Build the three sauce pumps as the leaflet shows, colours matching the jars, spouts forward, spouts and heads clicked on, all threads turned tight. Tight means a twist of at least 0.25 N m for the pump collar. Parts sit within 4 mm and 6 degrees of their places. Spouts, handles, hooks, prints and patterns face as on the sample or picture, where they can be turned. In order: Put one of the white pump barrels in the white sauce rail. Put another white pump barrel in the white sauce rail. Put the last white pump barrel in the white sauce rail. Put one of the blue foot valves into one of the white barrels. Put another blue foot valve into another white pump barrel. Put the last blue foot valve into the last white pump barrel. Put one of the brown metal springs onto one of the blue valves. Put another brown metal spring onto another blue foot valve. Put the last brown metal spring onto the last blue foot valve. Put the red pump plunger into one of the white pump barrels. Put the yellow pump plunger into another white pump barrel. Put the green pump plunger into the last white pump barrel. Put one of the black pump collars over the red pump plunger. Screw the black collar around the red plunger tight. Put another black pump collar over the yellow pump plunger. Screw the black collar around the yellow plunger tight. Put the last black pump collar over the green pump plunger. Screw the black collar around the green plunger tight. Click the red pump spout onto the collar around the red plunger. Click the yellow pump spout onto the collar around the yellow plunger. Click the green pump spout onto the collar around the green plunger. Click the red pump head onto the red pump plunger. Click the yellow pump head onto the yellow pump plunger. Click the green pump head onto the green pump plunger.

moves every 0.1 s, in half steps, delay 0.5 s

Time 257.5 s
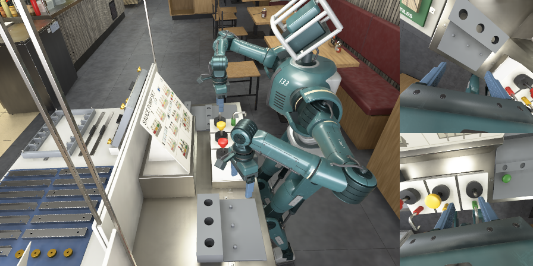C538 R512667514499600500491500600055e524614585 L524669396500600501466500594090e589633363

R501582575500520500500
R502586569500520500500
R501590563500520500500e544532534
R501592560500522500500
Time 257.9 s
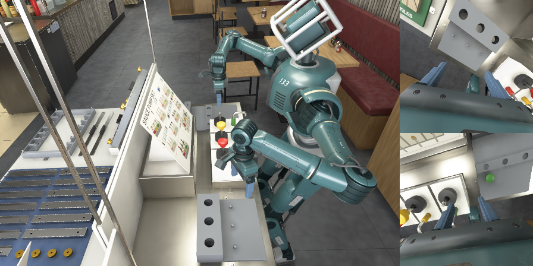C538 R512676539499600500506500600055e539621610 L524669396501600501466500594090e589634363

R500586550502518501500
R500574536502510501500
R500552519500506500500
R500532507500504500500
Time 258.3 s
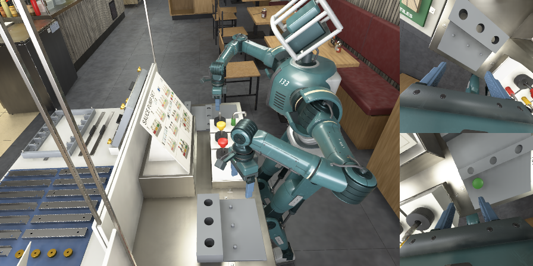C538 R512692553499600500519500598055e547629618 L524669396500600501466500594090e589634363

R499514502
hold
R500500500
hold
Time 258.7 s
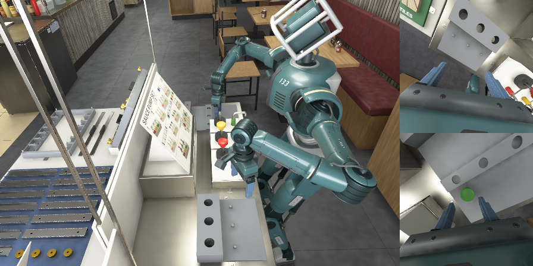C538 R512710563499600501530500596055e553635622 L524669396501600501466500594090e589634363

hold
R500512500
R500524500
R501534498
R500536500
R500532500
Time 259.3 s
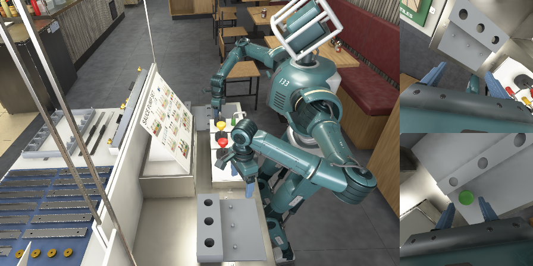C538 R512713563499600501531500595055e554637622 L524669396501600501466500594090e589634363

R500524500
R501516498
R498510499
hold
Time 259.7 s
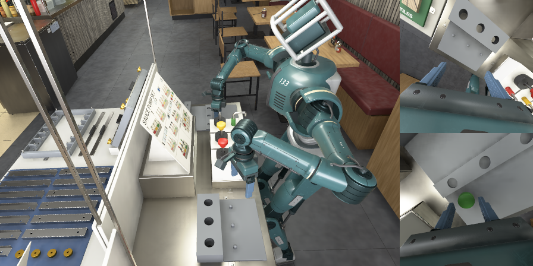C538 R512719563499600501531500595055e552639621 L524669396501600501466500594090e589634363

hold
R502500501500500500460
R502500501500500500460
R500500500500500500460
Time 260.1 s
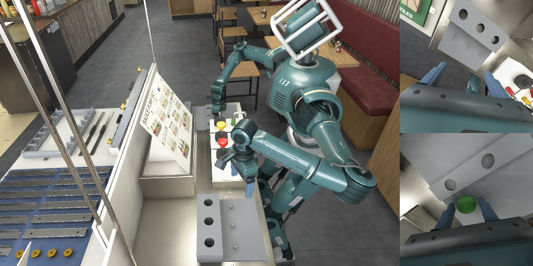C538 R512723563499600501531500595055e552641621 L524669396501600501466500594090e589634363

R500500500500500500460
R500500500500500500490
R500500500500500500490
R500496500500500500490
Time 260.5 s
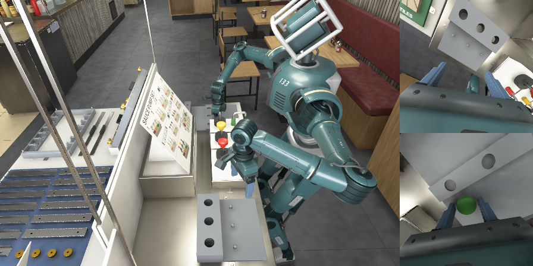C538 R512724563499600501531500595048e552641621 L524669396501600501466500594090e589634363

R500482500e498486499
R499464497
R501442488
R499422476
R499410458
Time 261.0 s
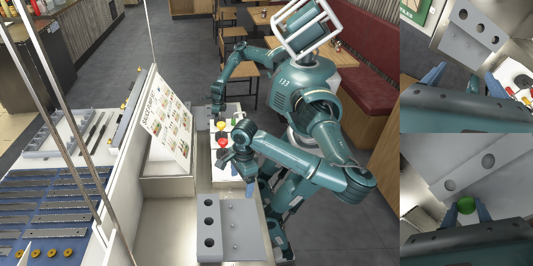C538 R512724563499600501531500595039e552641621 L524669396501600501466500594090e589634363

R499408447
R499408440
R499408440e457456464
R499408440e459448464
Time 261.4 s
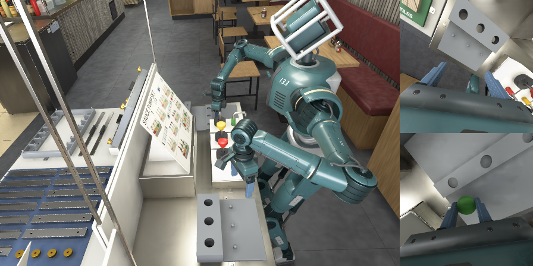C538 R512716562499600501531500595039e552637621 L524669396501600500466500594090e589633363

R499406440e462450460
R498408441
R496408440
R498408438
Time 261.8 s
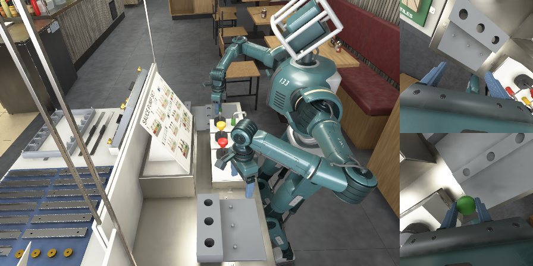C538 R512696551499600500531500595039e546631618 L524669396501600500466500594090e589633363

R499408440
R499416444
R499428451
R498454460
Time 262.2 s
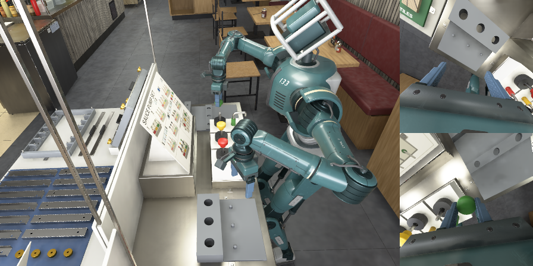C538 R512673537499600500531500595039e536618606 L524669396501600500466500594090e589633363

R498486470
R499530483e492504487
R500566493e492522502
R500582500e489534505
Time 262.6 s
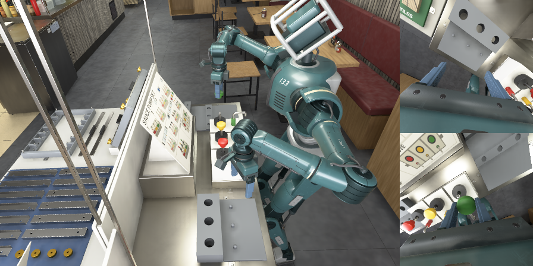C538 R512656525499600500531500595039e532610597 L524669396501600500466500594090e589633363

R500580500
R500558500
R500534500
R500516500
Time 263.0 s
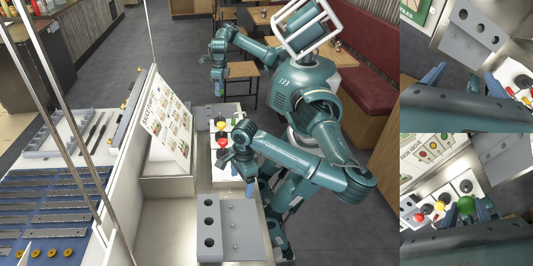C538 R512655518499600500531500595039e529609591 L524669396501600501466500594090e589634363

hold
hold
R500500500
hold
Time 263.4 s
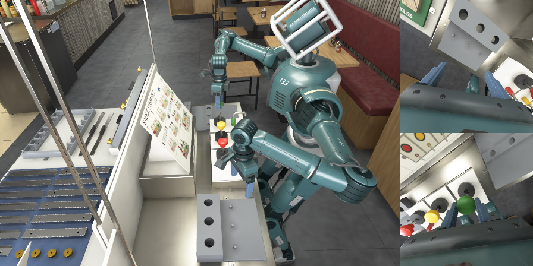C538 R512668518499600500531500595039e527614592 L524669396501600500466500594090e589633363

hold
R500510500
R502518501
R502522501
R500522500
R500524500
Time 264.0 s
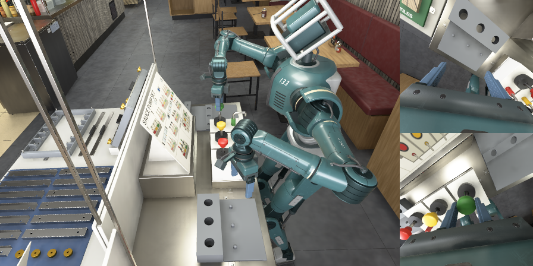C538 R512670518499600500531500595039e527615592 L524669396501600501466500594090e589633363

R500528500
R500532500
R501538503
R501538503
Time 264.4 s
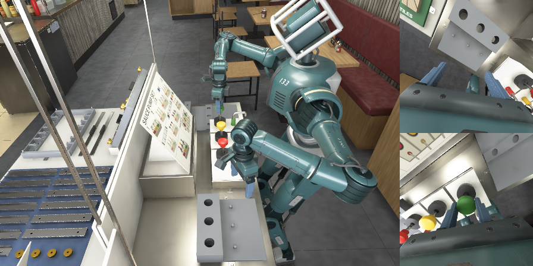C538 R512674518499600500531501595039e526617592 L524669396501600501466500594090e589633363

hold
hold
R501516503
R501504503501500496516
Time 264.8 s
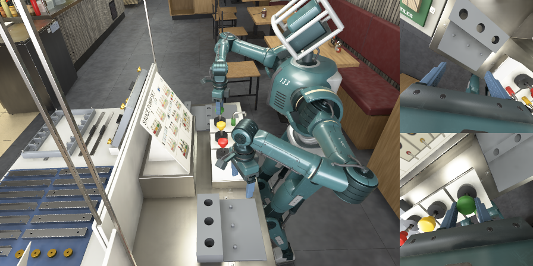C538 R512676518498600500531501595039e526618592 L525669396500600501466500594090e589633363

R501500503
hold
hold
hold
hold
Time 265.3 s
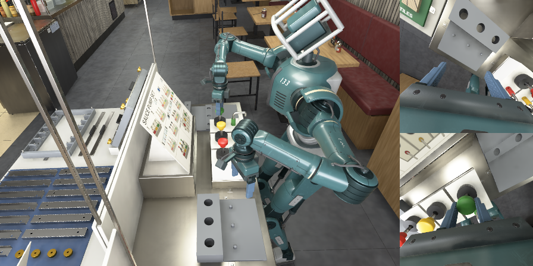C538 R512677518498600500531501595039e526619592 L524669396500600501466500594090e589633363

R500498500
R500484500
R502466501500500500535e506478499
R505442511e514466507
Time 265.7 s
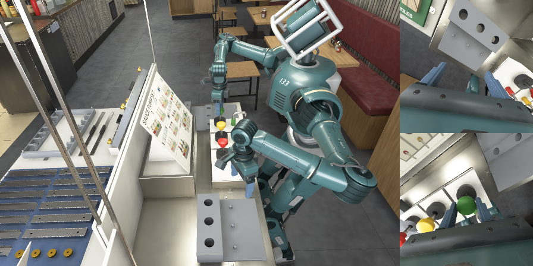C538 R512677518499600500531500595051e526619592 L524669396500600501466500594090e589633363

R512422525
R524422547
R535434564
R537442570
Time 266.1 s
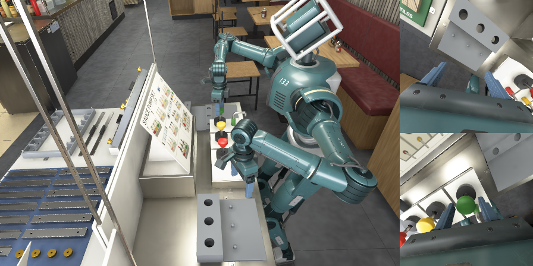C538 R512674518499600500531500595059e527617592 L524669396501600500466500594090e589633363

R533452565
R528474555
R521500540
R512518522
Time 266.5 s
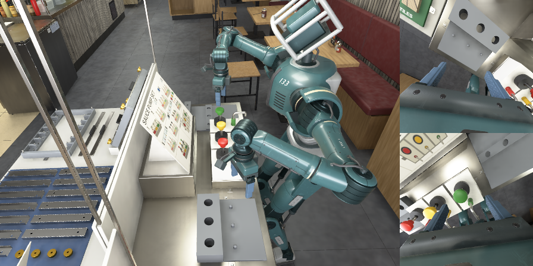C538 R516659526499600500531501595090e534610601 L524669396501600501466500594090e589633363

R504522508502498501500
R502514501
hold
R500502500
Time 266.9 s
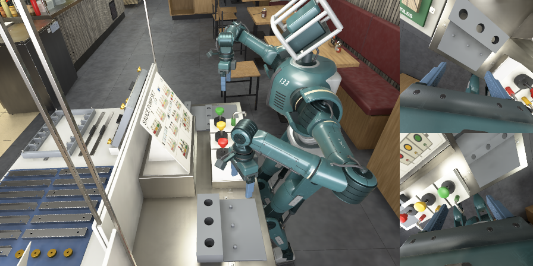C538 R522651538499600499531501595090e542610609 L524669396500600501466500594090e589633363

hold
hold
hold
hold
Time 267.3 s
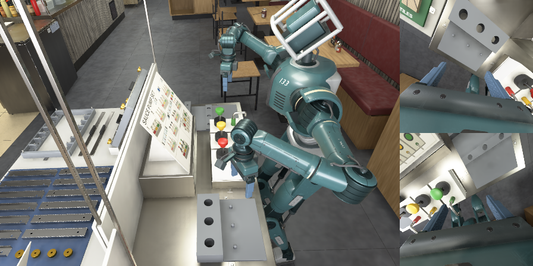C538 R524654541499600500530500595090e544612612 L524669396501600501466500594090e589633363

hold
hold
hold
hold
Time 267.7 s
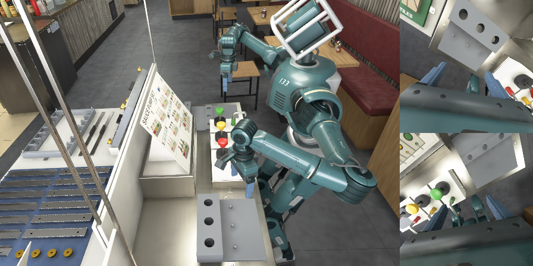C538 R524654541499600500530500595090e544613612 L524669396501600501466500594090e589633363

hold
hold
hold
hold
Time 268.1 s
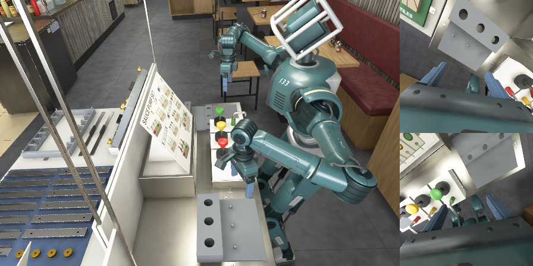C538 R524654541499600500530500595090e544613612 L524669396501600501466500594090e589633363

done
